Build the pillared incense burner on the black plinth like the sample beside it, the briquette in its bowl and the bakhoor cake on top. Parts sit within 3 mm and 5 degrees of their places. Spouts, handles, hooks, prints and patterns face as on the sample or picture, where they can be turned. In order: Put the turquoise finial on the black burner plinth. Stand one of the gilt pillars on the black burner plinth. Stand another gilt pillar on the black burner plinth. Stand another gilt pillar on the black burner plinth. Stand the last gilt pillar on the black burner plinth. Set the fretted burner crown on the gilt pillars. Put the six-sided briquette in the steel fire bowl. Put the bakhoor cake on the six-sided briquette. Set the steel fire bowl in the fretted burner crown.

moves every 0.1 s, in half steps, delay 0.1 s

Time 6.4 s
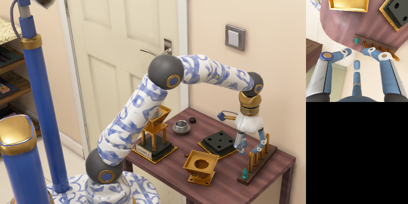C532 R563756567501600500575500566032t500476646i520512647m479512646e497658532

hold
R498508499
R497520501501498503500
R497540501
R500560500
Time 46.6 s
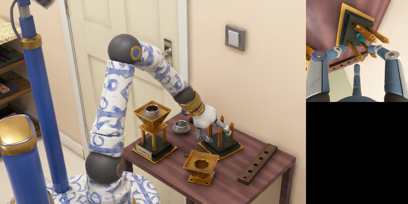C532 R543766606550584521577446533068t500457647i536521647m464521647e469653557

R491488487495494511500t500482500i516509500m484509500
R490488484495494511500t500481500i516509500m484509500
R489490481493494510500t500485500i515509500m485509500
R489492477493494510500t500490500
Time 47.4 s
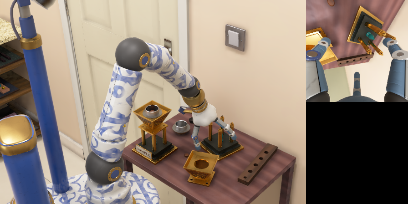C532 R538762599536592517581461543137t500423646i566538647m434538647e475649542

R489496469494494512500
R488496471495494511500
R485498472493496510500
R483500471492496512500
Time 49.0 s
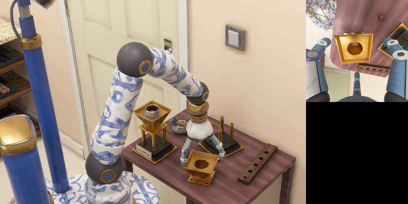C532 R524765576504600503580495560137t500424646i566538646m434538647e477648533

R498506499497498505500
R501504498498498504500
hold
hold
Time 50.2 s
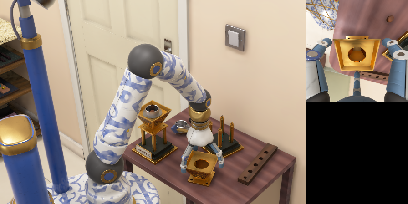C532 R524774576500600500579500562129t500428647i562536647m437537647e484651535

Rt500506500i490494500m509495500
Rt500499500i500499500m509494499
Rt500492500i501500500m509494499
Rt500500501i495496501m501500500
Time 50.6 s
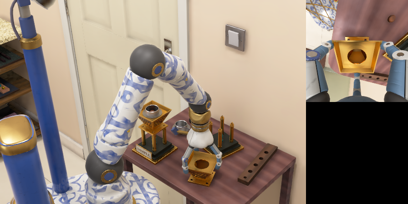C532 R524775576500600500579500562110t500435646i554532646m447531647e485652536

Rt500508501i487492501m507497501
Rt500519501i478487499m515492500
Rt500518500i479487498m517490498
Ri481486498m516491498
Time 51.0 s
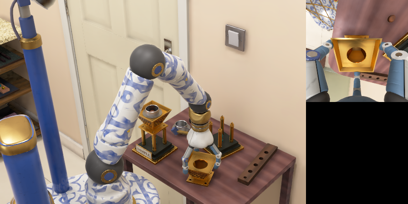C532 R524775576500600500579500562104t500434647i550531647m453527647e485652536

Ri482485498
hold
hold
hold
Ri483484499
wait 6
R500488500500502500500i483483499m514491499
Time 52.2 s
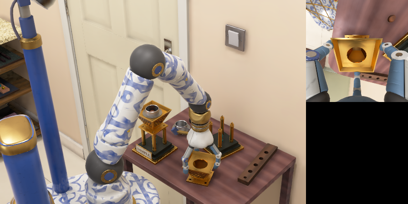C532 R524775576500600500579500562102t500434646i550530646m454527647e485652536

R502474505500506500500
R510456516500514500500
R519440528500520500500
R527426539500528500500
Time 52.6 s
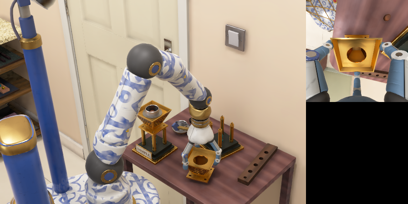C532 R525770577500600500582500557102t500434646i550530646m454527647e482651535

R531418545500532500500
R534418551500534500500
R537422555500534500500
R538430562500532500500
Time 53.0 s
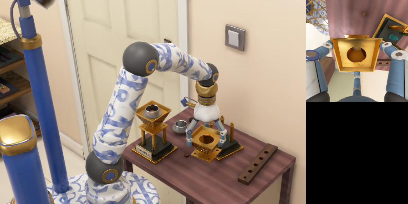C532 R531753587500600499593500537102t500434646i550529646m454527647e480650537

R538440571500530500500i483483499m513491499
R536460579500526500500
R538478584501520498500
R535494581501514498500
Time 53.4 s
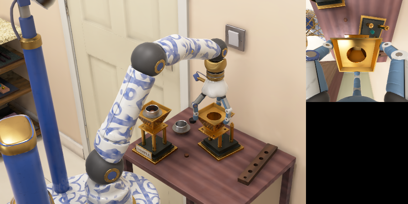C532 R539741602499600499599501515102t500434646i550529646m455527647e486655545

R530504574501512498500
R518512552501508498500
R510514530503504499500
R503506511503502499500
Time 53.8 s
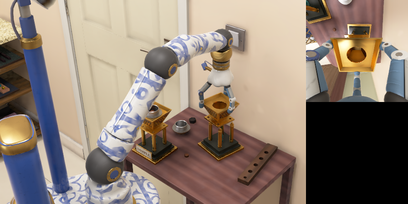C532 R546742617499600498600501506102t500434646i550529646m455527647e494664556

hold
R500498500
Ri484483498m512491499
hold
hold
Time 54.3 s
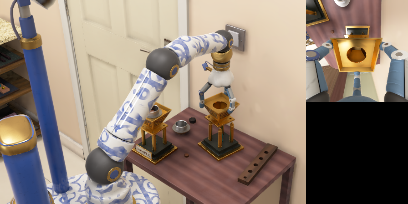C532 R546743619500600499600500505102t500434646i550529646m455527647e495665557

R502500496
R505502496498500499500
R505506494
R505508496
R502508496t500518501m511491499
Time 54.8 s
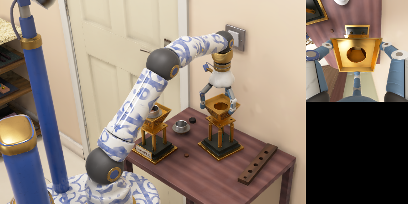C532 R547744618500600498600500505102t500434646i551529646m455526647e495666557

R501508498
R500510500
R500510500
hold
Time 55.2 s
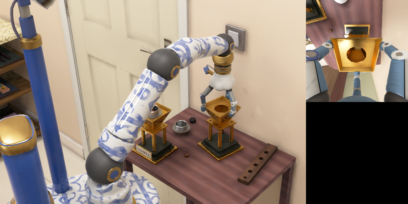C532 R547747618500600498600500505102t500434646i550529646m455526647e495666557

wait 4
Rt500509501i492491500m505495500
Rt500501500i500500501m500500501
Rt500499500i501500500m499500500
Rt500499500i501500500m499501500
R500496500t500498500i501500500m499501500
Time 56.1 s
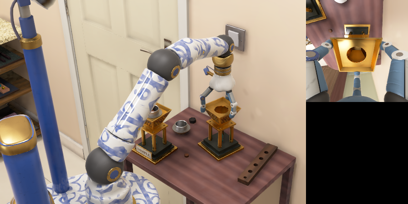C532 R547747618500600498600500505106t500431646i552531646m453527647e495666557

Rt500498500i502500500m498501500
Rt500494500i507503500m489506500
Rt500491500i513507499m484509499
R500498500t500494501i511507500m485508499
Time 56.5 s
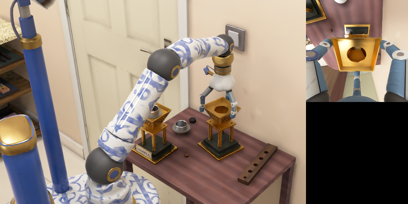C532 R547747618500600498600500505118t500426646i557533647m446531648e495666557

Ri506504500
Rt500501501
R498498499t500502500
Rt500502500
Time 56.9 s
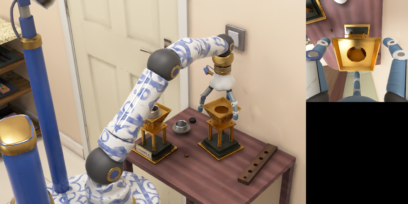C532 R547747618500600498600500505137t500423647i566538646m435537647e495666557

hold
Rt500501500
hold
R500498500500502500500t500502500i497498500m503499500
R499488502500504500500t500507500i492496500m508496500
R495476502502508501500t500511500i489494500m511494500
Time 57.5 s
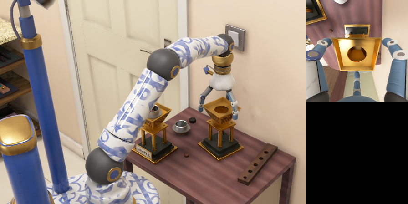C532 R547746618500600498600500504131t500426647i564537647m437537647e495666557

R483466507505520503500t500510500i490494500m510494500
R474466511509530505500t500507500i490494500m510494500
R468472515512534504500t500505500i489494500m510494500
R467480517512536504500t500505500i489494500m510494500
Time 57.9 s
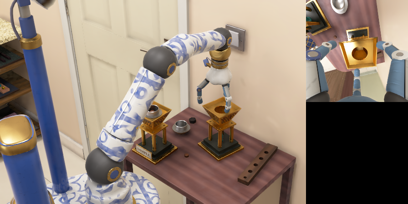C532 R543740620498600503599502488103t500438647i551529647m450529647e493664556

R465484516509536505500t500507500i489494500m510494500
R467488517509534505500t500508500i490494500m510494500
R469492518512534504500t500509500i490494500m510494500
R469498518512536504500t500509500i490494500m510494500
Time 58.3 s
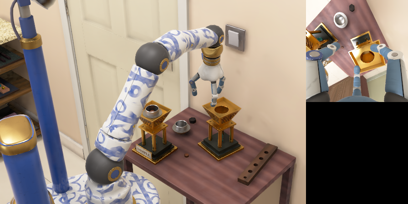C532 R536737624498599511593506463078t500447647i538522647m462522647e487659554

R470502519511536505500t500509500i490494500m510494500
R475506519511534505500t500512500i491494500m510495500
R477512519511534505500t500512500i496497500m505498500
R478514520510534503500t500513500i497498500m504498500
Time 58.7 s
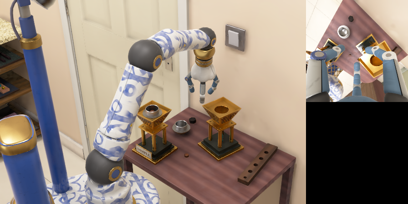C532 R530737628499598520579513440052t500460647i527515647m474515647e483656552

R480516521510536503500t500502499i497499499m503498499
R482518522512536504500t500505498i491495497m509494497
R485522521512536504500t500505500i499500500m500499500
R485524521512534504500t500506499i497498499m503498499
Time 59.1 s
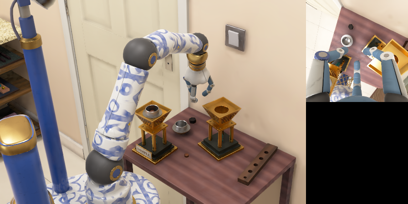C532 R526741633503596528560520423037t500468646i521512645m480512645e479655552

R485526521512534504500t500499501i503502502m496502502
R486528522512536504500t500500501m497502501
R486530522509536505500
R488532523509534505500
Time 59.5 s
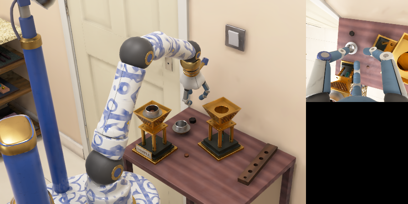C532 R523747638508594534537529412039t500471647i523513647m477513646e477654554

R490534524512534504500
R490534524512536504500i501500500
R490534524510536503500
R491536522510534503500
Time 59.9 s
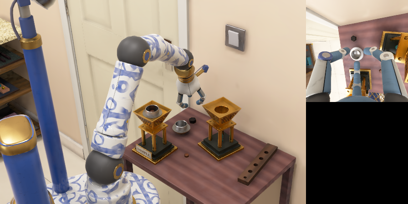C532 R521755644514591538512536408040t500472647i524514647m476514647e474656558

R493536523512534504500
R493534523512536504500
R493534523510536503500
R493534523510536503500e464520544
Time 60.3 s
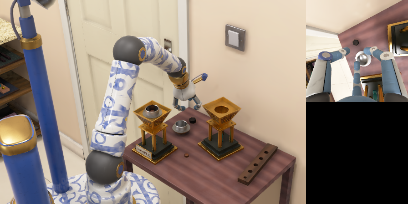C532 R519762649522589540487544411040t500472647i524514647m476514647e471658565

R495534522512536504500e458524548
R498536521512536504500e456528547
R499536520510534503500e456532547
R501534521510534503500e456536547
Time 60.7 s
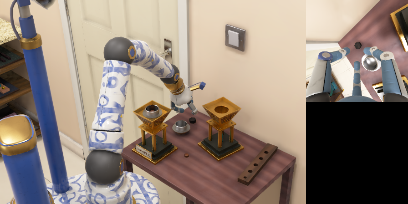C532 R519770654531586540463550422040t500472647i524514647m476514647e463663575

R502534519510536503500e453540548
R504534518510536503500e450548549
R505530516510530503500e452546541
R505522512508524502500e460540534
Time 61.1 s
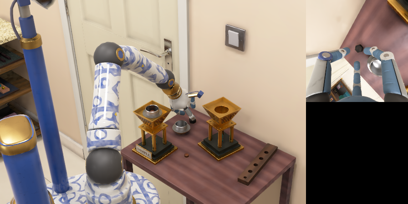C532 R520776657538585538445553435040t500472647i524514647m476514647e453672585

R504510505e477524518
R502502501500504500500
R500500500
hold
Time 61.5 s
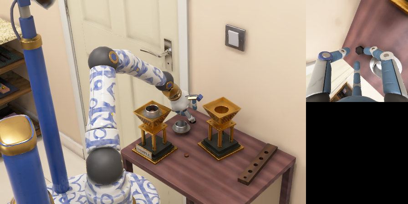C532 R521779659541584536438555444040t500472647i524514647m476514647e448678589

hold
hold
R501500498
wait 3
R503508504
R506518510
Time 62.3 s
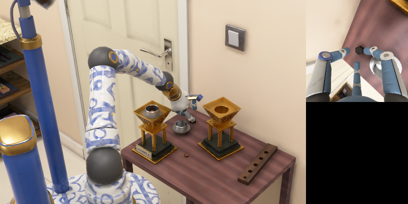C532 R521779659541584536438555444040t500472647i524514647m476514647e447678590

R512526513e506526519
R513528514e503530520
R512524511e505526516
R510518507t500504500i497498500m502499500e503520511
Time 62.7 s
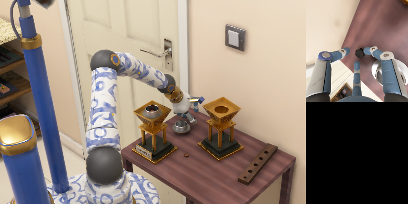C532 R523784661541584536438554443040t500472647i524514647m476514647e449683593

R505510503t500510500i492496500m507496500e499512506
R502504501t500512500i490494500m510494500e495506504
Rt500503499i496498499m504498499e496502503
Rt500501499i497499498m503499499
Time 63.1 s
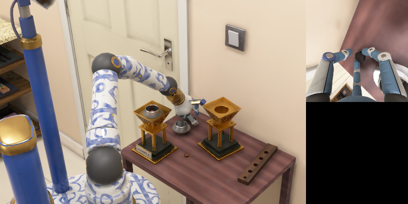C532 R524787662541584536438555443026t500481647i519510647m480511647e449686595

Rt500499499m502500498
hold
hold
hold
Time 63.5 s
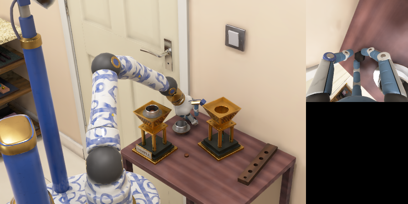C532 R524787662541584536438555443025t500481646i519509646m480510646e448686595

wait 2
R500492500500498500500
R500486500497494501500e497496496
R499480497492484503500e500494496
R498478499487474503500
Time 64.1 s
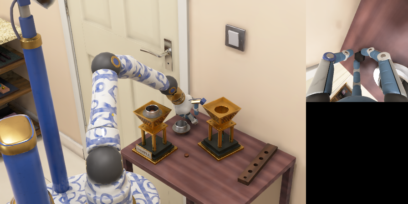C532 R524786662540584536439554442025t500481646i519509646m480510646e448686595

R496476498485470503500
R496478495484468505500
R492478494484466505500
R493478492485466503500
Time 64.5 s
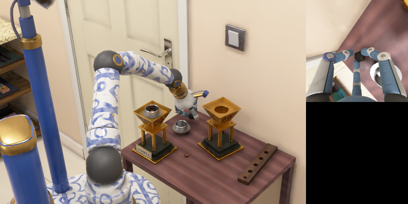C532 R523781661531589534452545425025t500481646i518510646m480510646e452683593

R491478491485468503500
R489478490484468505500
R488482489484468505500
R487484486482468504500
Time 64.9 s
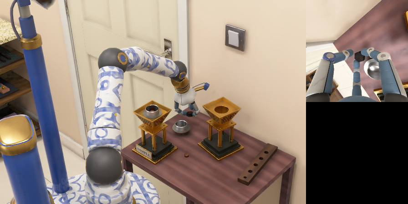C532 R520777659520594529471534411025t500481646i518510646m480510646e456680591

R486484484483468503500
R484486483485468503500
R483488480484466505500
R482492477484468505500
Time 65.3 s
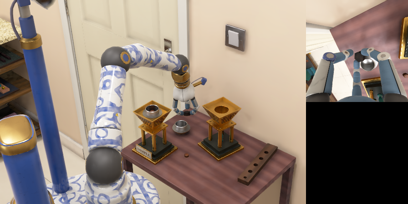C532 R517774656512597521493522403025t500481646i518510646m480510646e458678589

R481494477484468505500
R481494477482468504500
R482498477482468504500
R483502480485468503500
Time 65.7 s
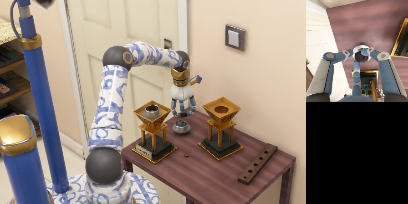C532 R513772651504599511517510402025t500481646i518510646m480510646e459677588

R488508487487472504500
R493510492489478503500
R497508496493488501500
hold
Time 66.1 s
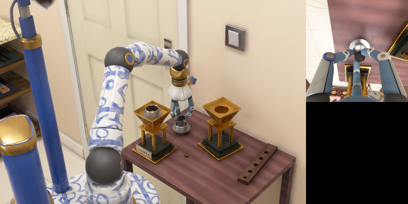C532 R510774647500600501536500407025t500481646i518509646m480510646e461679589

hold
hold
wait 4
R500504500
R498512499
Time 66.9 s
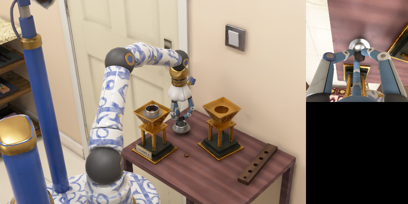C532 R510774647501600500538499407025t500481646i518509646m480510646e461679590

R498516499
R500516500
R500516500
R500514500
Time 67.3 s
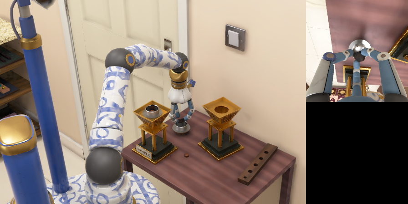C532 R510777647501600500538499407025t500481646i518509646m480510646e461681591

hold
hold
hold
hold
hold
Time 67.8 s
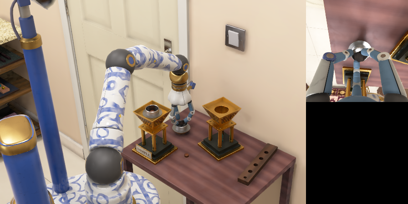C532 R510779647501600500538499407025t500481646i518509646m480510646e461681591

hold
Rt500499500i498500499
Rt500497500i501501500m500501500
Rt500494500i503503500m498502500
Ri503503500
Rm498502500
